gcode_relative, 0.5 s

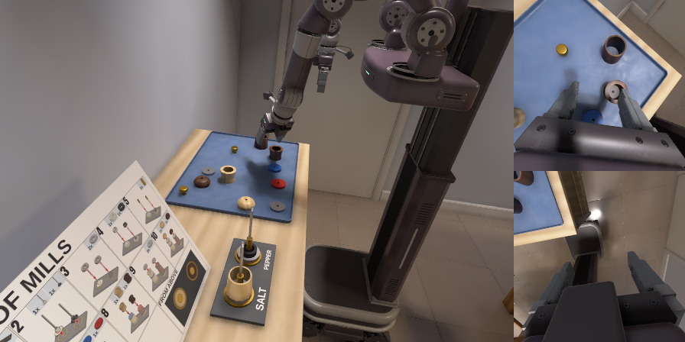R 266 -212 1064, 0 0 -100, 0 -100 0, 94. L 429 71 935, 25 -43 -87, -86 -52 0, 67. Base. Camera 347 1103 1431, 9 -85 -52, -98 -16 8

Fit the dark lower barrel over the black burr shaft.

T1 G91 G1 X-0.1 Y-0.8 Z-0.1
T2 G91 G1 X33.4 Y-91.8 Z-16.2 A0.4 B-0.2 C-4.1 S66.7
